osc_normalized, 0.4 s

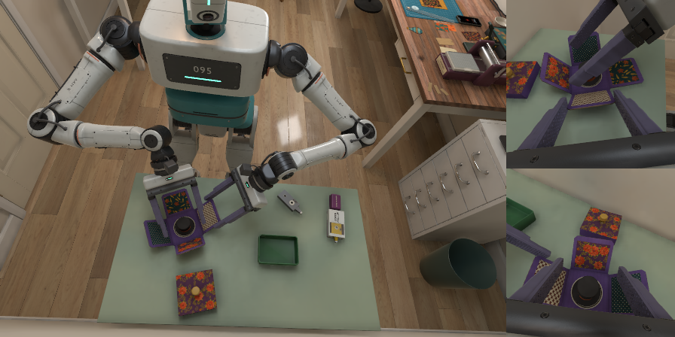R 498 -12 67, 66 32 -68, 44 -90 0, 97. L 441 66 53, 32 -67 -67, -90 -44 0, 82. Base. Camera 730 111 861, -49 7 -87, -6 99 11

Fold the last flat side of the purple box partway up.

[-0.293, -0.144, -0.049, -0.145, 0.309, 0.002, -0.52, 0.010, 0.001, 0.008, -0.015, 0.027, 0.000, -0.25, 0.000, 0.000, 0.000]
